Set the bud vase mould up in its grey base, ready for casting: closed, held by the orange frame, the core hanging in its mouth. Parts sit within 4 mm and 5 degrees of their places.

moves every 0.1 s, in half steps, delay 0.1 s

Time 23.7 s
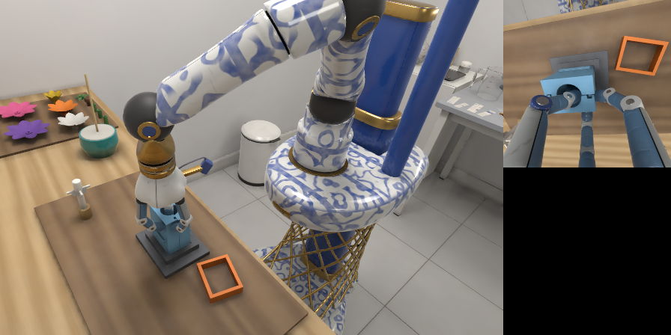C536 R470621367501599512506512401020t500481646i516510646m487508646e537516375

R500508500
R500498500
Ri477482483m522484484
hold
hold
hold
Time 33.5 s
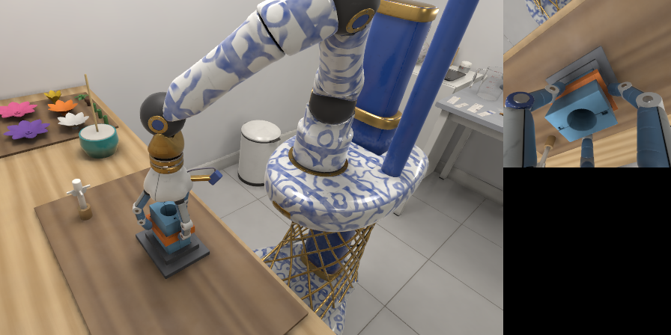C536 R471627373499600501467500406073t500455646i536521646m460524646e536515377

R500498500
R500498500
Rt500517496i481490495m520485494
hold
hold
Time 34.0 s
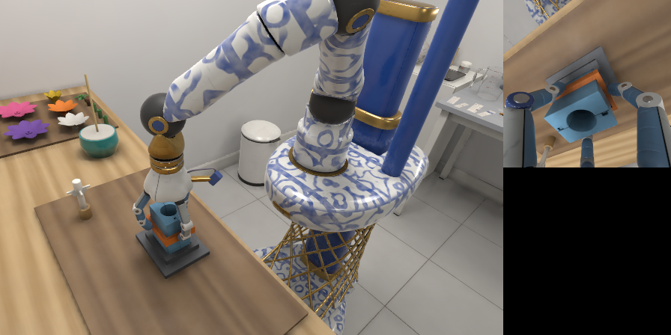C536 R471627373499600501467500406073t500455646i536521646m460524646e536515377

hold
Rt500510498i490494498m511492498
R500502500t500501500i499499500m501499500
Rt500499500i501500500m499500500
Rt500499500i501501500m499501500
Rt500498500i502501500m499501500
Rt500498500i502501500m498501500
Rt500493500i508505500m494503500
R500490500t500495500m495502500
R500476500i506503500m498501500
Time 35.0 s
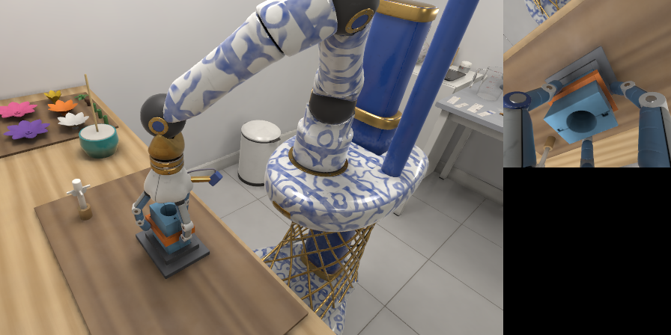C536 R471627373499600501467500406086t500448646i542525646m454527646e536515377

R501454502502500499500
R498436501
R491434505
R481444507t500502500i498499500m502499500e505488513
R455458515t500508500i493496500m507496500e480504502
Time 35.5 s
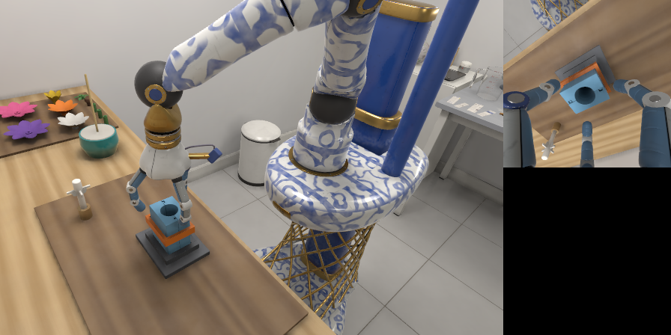C536 R469612374499600501467500406091t500447646i545526646m453527646e540509382

R428468524t500512500i489494500m511494500e452516498
R405478533t500512500i489494500m511494500e433526498
R396484536t500512500i490494500m510494500e420536499
R391490539498500501500t500512500i490494500m510494500e414542504
R391496539t500512500i490494500m510494500e409546512
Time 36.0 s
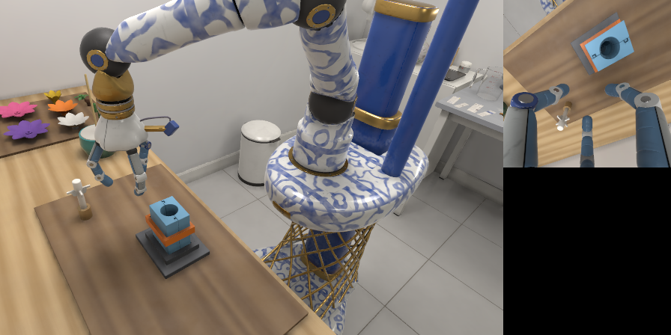C536 R446605382500600501467501406060t500463646i532519646m467520646e526515382

R389502540t500510500i490494500m510494500e409554519
R392508538t500505500i496498500m504498500
R407520532t500503500i496498500m504497500
R427530527t500502499i497498499m503498499
R455532515t500501500i500499500m501500500
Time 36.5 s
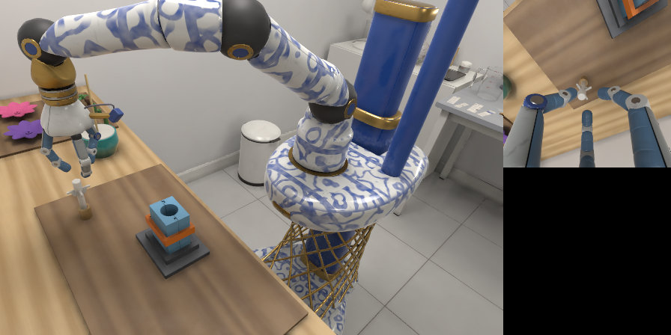C536 R419608392501600501467501406037t500475646i522513646m477513646e500531388

R480530505t500502499i498499499m502499499
R494518501t500505498i493496497m507496497
Rt500499500i500501500m500500501
Rt500502500i497498499m503498499
Rt500497502i503502502m497501502
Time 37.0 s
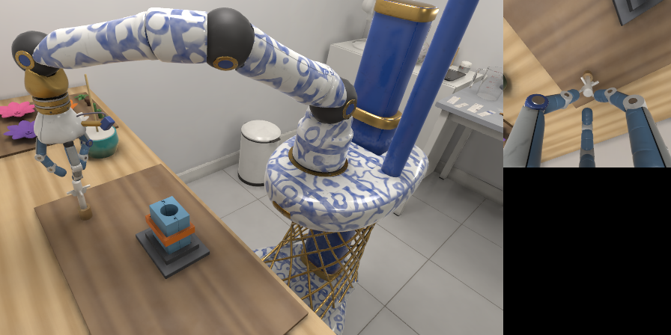C536 R414613393500600501467501406029t500477645i519511645m481511645e495536391

Rt500500501i500500501m501499500
R502504499t500498501i503501502m498501501
R502510499i502501501
R502518499498498501500
R502524499t500502500i499499500m501500500
R501526497t500505500i496498500m504498500
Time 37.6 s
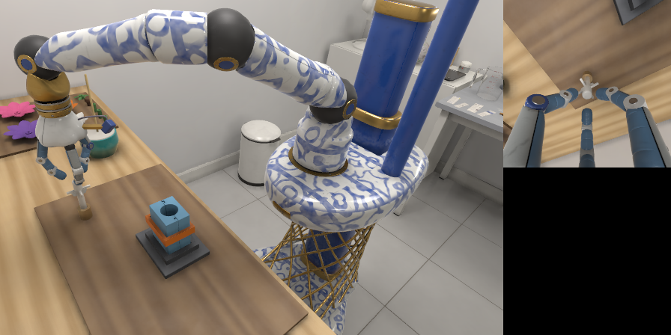C536 R414615393499600500467500405033t500476647i521512647m479512646e495536390

R501526497t500505500
R500520500t500505500i495498500m504498500
R501512502t500505500i495497500m504498500
Rt500505500m504498500
R500500500501500502500t500505500i495497500m504498500
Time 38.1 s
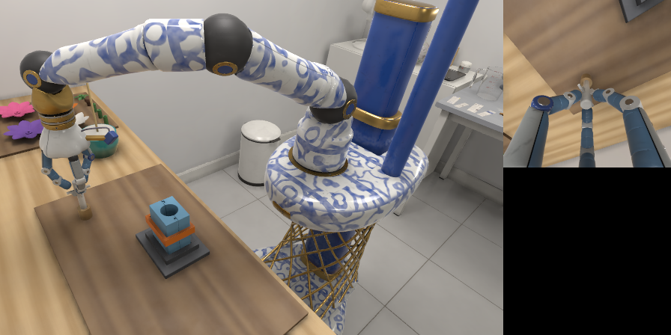C536 R415621393499600500468500405021t500483647i516509647m484510646e494538390

Rt500505500i495497500m504498500
Rt500502499i498499499m502499499
Rt500506497i492495495m508495496
Rt500511494i486492491m514491492
Rt500513493i484490490m516490490
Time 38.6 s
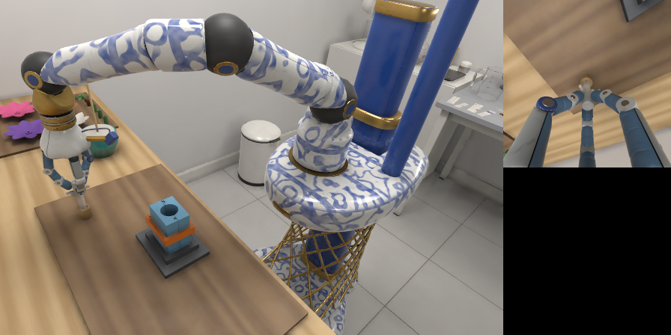C536 R415621393498600500468500405014t500486647i513508647m486509647e494538389

R500488500e502500496
R500472500i485491491e503494498
R503454498e508482502
R512438497e516470504
R535434489e538454494
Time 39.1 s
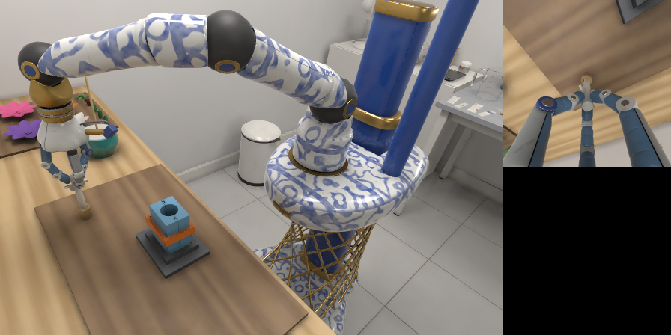C536 R415616393498600500468500405012t500487646i512507646m487508646e496536389

R564436478e561440482
R588438471e583430479
R601440466e596430485
R607444465501502497500e599434495
R610448465e600438504
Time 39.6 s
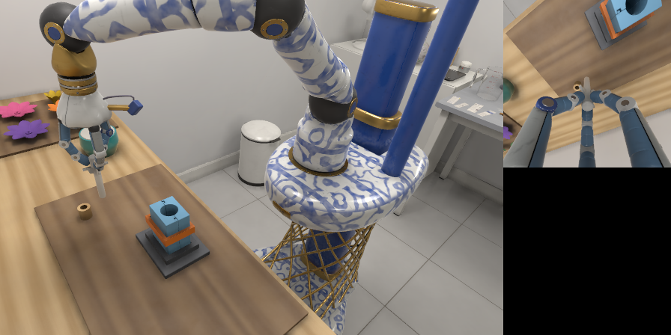C536 R433598386497600500468499405012t500487646i512507646m487508646e515519386

R611456464e599442514
R611464464e595450523
R599478467
R580494474
R551512484
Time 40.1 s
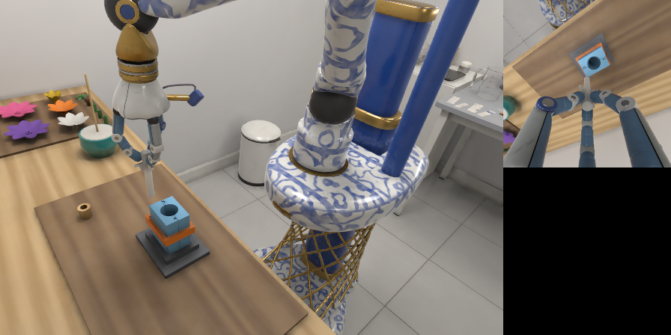C536 R463587377497600499467498406012t500487646i512507646m487508646e542503391

R524524493
R507518496501500497500
R502506499
hold
hold
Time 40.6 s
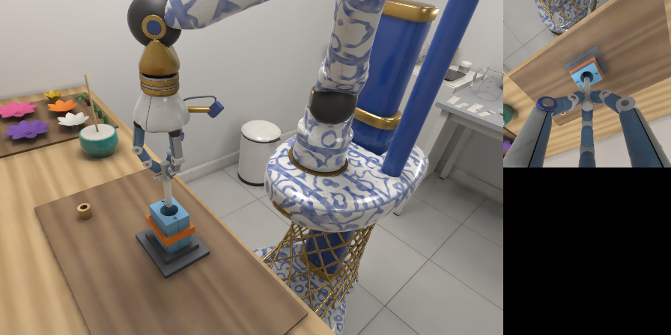C536 R470591374499600500467500406012t500487646i512507646m487508646e546502392

R500506500
R501514502499502503500
R501526502498502504500
R501540502
R500550500e491514477
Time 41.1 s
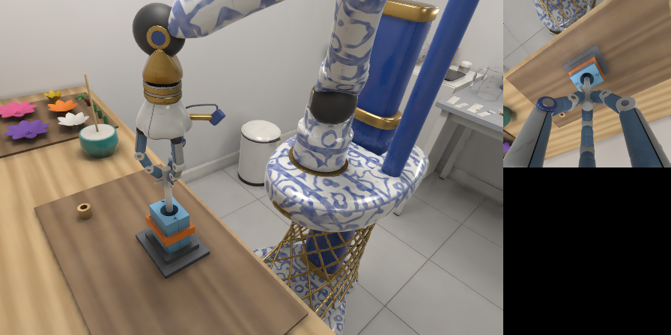C536 R470595375497600499466498406012t500487646i512507646m487508646e546502392

R500554500e490516476
R500550500e488514479
R500546500498500501500e488512484
R500538500
R500528500
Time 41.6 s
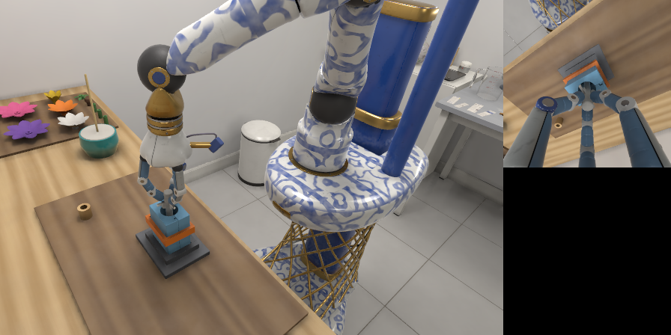C536 R470610375497600499466498406012t500487646i512507646m487508646e542506386

R500518500
R500512500
R500506500
R500504500
hold
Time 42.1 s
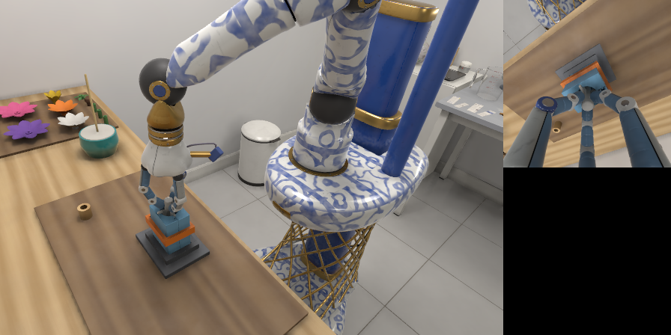C536 R470614375497600499466498406012t500487646i512507646m487508646e540508384

Ri484492491
hold
hold
Rt500506497i492496496m508495496
Rt500499500i500499500m501500500
Ri501500500m499500500
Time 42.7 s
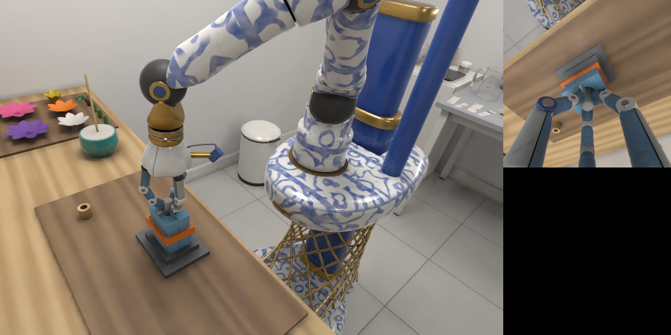C536 R470614375497600499466498406013t500487646i512507646m487508646e540508384

Rt500499500i501501500m499501500
Rt500498500i501501500m499501500
Rt500498500i502501500m498501500
Rt500493500i506503500m494503500
Rm495503500
Rm497502500
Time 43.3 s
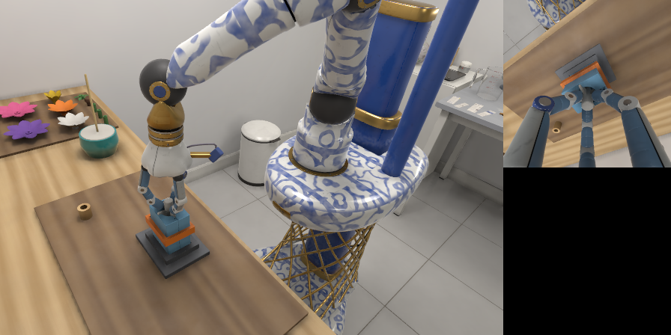C536 R470614375497600499466498406021t500482647i516509647m483510647e540508384

Rt500498500
R500492500i501501500
R500478500
R501456502t500495500i504503500m496502500
R502430503t500489500i509505500m491505500e525478527
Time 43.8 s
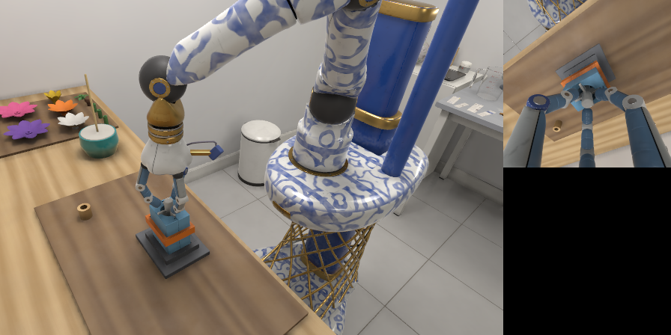C536 R470612374497600498466498406030t500477647i520511647m480512647e541507385

R509414507t500485500i513508500m487507500e532474534
R516412511t500485500i514508500m486508500
R520428514
R521454516
R516478511
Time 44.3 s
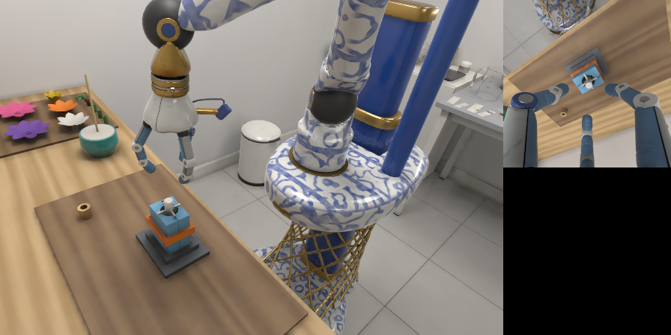C536 R473591377497600498466497406066t500459647i535520647m465520647e549499397

hold
hold
hold
hold
hold
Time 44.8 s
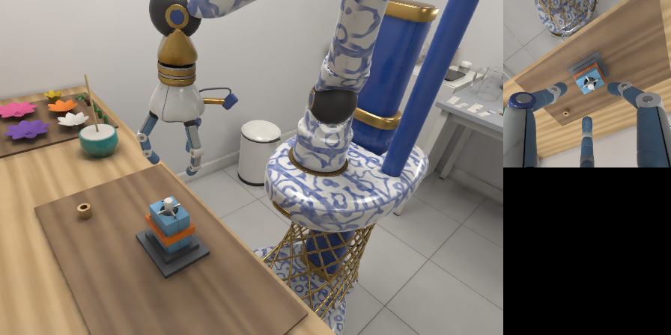C536 R475588378497600498466497406070t500457647i537521647m463521647e551498401

hold
hold
hold
hold
hold
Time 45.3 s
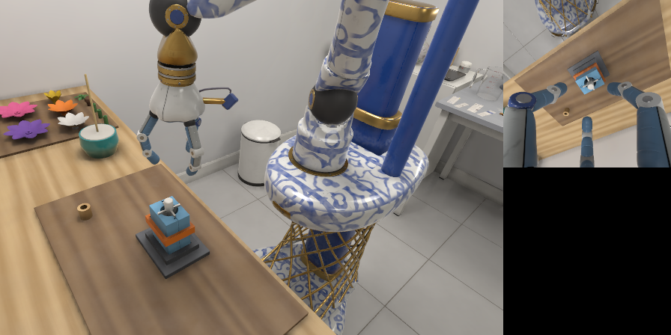C536 R475588378497600498466497406070t500457647i537521647m463521647e551498400

hold
hold
hold
hold
hold
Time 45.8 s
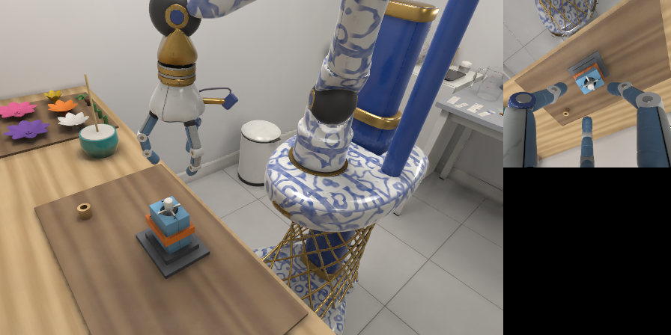C536 R475588378497600498466497406070t500457647i537521647m463521647e551498400

done
